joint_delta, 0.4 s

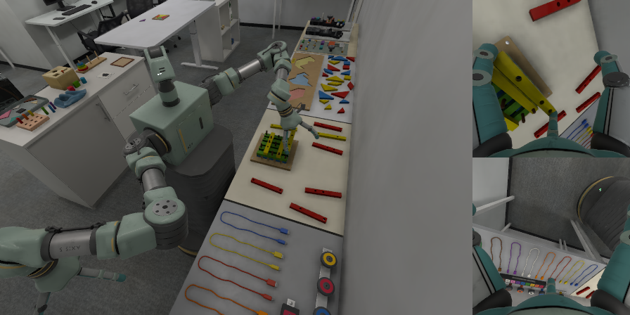R joints 105 24 66 111 26 126 -94, 165 -587 197, 0 0 -100, 0 100 0, 142, tips 0 -108 127, 96 55 129, -96 55 129. L joints 117 55 -113 131 -134 92 59, 478 265 119, 47 7 -88, 87 13 47, 142, tips 0 79 147, 82 -41 141, -79 -40 143. Torso joints 249. Base. Camera 621 -488 838, -36 55 -75, 87 49 -5

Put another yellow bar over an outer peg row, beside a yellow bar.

Rt500499499i500500500m500500500 L498498502503499499500500t500501499i484503506m516503506 B500500500
